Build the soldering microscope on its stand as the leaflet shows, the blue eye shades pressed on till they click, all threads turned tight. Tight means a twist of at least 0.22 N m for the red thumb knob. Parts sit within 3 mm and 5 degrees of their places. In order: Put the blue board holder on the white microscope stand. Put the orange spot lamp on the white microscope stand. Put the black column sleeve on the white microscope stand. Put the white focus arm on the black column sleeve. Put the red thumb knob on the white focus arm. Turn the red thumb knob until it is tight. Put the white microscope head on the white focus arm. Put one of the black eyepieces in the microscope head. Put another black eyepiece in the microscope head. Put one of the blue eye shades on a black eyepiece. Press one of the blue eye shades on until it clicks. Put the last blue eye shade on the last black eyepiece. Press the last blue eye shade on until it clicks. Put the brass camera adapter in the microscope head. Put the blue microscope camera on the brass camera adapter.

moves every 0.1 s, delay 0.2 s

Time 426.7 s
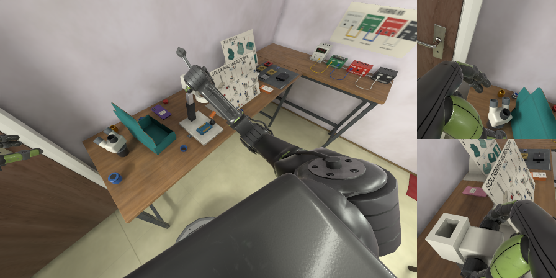C553 R485597403454575548572500569082t515500625i523597625m506597625r490543556l478542551e544600324 L387570296530557576593500464067t515495625i524412626m506412625r490460565l479461559e378551176 E471553

hold
hold
R501498499
hold
R501498498
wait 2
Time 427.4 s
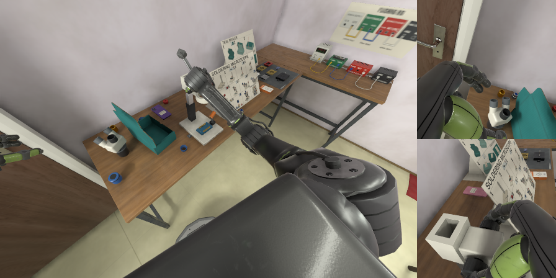C553 R485597403454574548572500569082t515500625i523597625m506597625r490543556l478542551e544600323 L387570296530557576593500464067t515495625i524412626m506412625r490460565l479461559e378551176 E471553

hold
R502504499
R501510498t503538496
R501512498501501500500
R501510498
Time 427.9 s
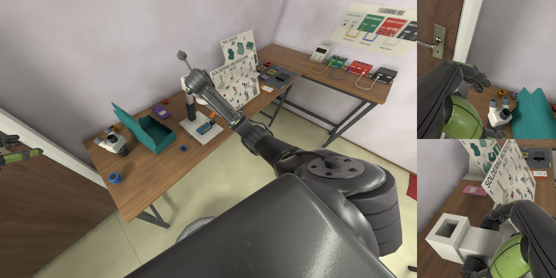C553 R485600403454574548572500569082t515500625i523597625m506597625r490543556l478542551e544601323 L387570296530557576593500464067t515495625i524412626m506412625r490460565l479461559e378551176 E471553

R501509498
R501506499
R501506499
R502505498
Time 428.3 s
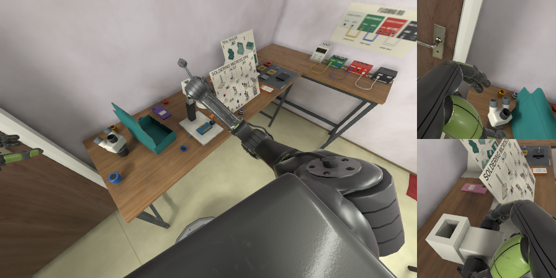C553 R485604403454574549573499569082t514500624i523597625m506597625r490543556l478542551e545603321 L387570296530557576593500464067t515495625i524412626m506412625r490460565l479461559e378551176 E471553

R502503499
hold
hold
hold
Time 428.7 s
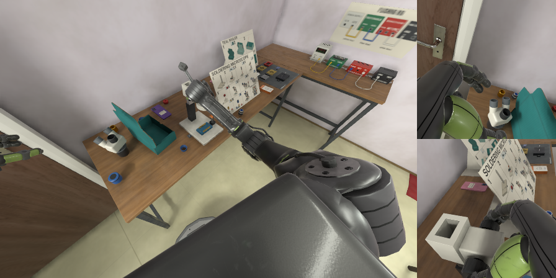C553 R485608403454574549573499569082t514500624i523597625m506597625r490543556l478542551e545604320 L387570296530557576593500464067t515495625i524412626m506412625r490460565l479461559e378551176 E471553

hold
hold
R502496499
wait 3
R502505499
R502514499
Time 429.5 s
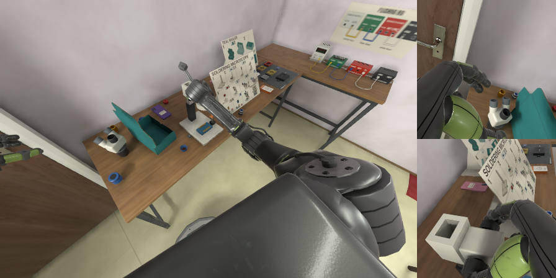C553 R485607403454574549573499569082t514500624i523597625m506597625r490543556l478542551e545604320 L387570296530557576593500464067t515495625i524412626m506412625r490460565l479461559e378551176 E471553

R501519499e503505496
R501518499e503504496
R501515499500501501500e501504496
R501512499
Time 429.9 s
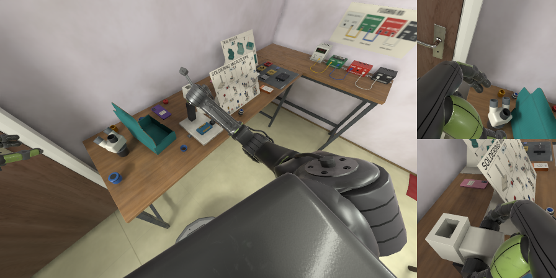C553 R485613403454574549573499569082t514500624i523597625m506597625r490543556l478542551e546606318 L387570296530557576593500464067t515495625i524412626m506412625r490460565l479461559e378551177 E471553

R502509499
R502505499500500500500
hold
hold
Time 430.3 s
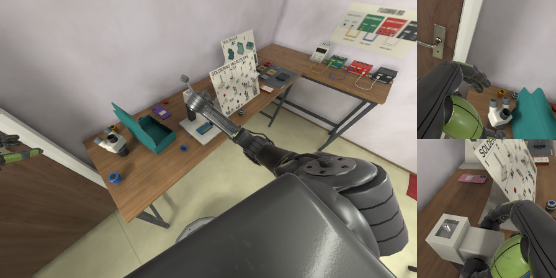C553 R485620403454574549573500568082t514500624i523597625m506597625r490543556l478542551e547608317 L387570296530557576593500464067t515495625i524412626m506412625r490460565l479461559e378551177 E471553

hold
R501498499t502520500i499489501m500491500
R501497499t499500500i500499500m500499500
Rt500498500i500502500m500502500
R501496499t500497500i500504500m500504500
R502497498t501491499i500507499m500509500r500499502l500499501
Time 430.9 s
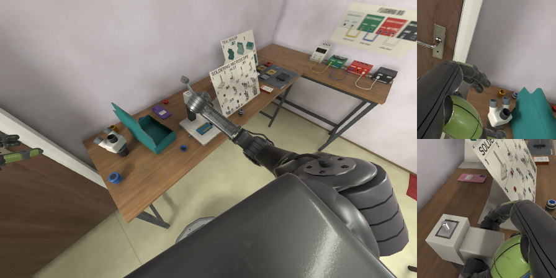C553 R485620403454574549573500568085t513498624i523598625m506598625r490543556l478542551e547608316 L387570296530557576593500464067t515495625i524412626m506412625r490460565l479461559e377551177 E471553

R503497498t502491499r500500504l501498505
R505492496t502495500m500502500r500499503l500499504
R508485493t501500500r500498506l501498504
R510477491i500500501l501499504
